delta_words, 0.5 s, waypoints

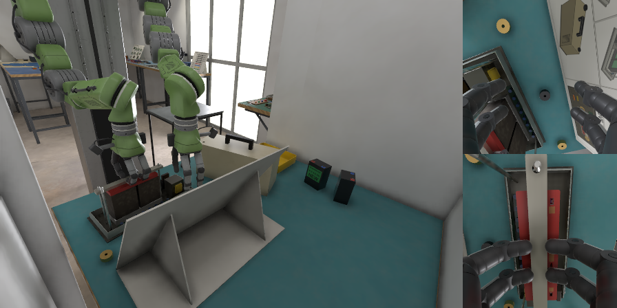R -266 379 548, 0 100 0, -77 0 64, 13, tips 18 -15 130, 18 14 130, -18 14 130, -18 -15 130. L -103 352 544, 0 100 0, 47 0 -88, 82, tips 19 49 146, 18 -49 146, -18 -49 146, -18 48 146. Base. Camera 494, 3 45 89, 100 -7 0

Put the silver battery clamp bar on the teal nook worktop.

R up 29 away 1 tipaway 0 close 13t500506497i500488494m500488494r500514493 L right 0 open 1t500501500i500500500m500500500r500500500 B500500500
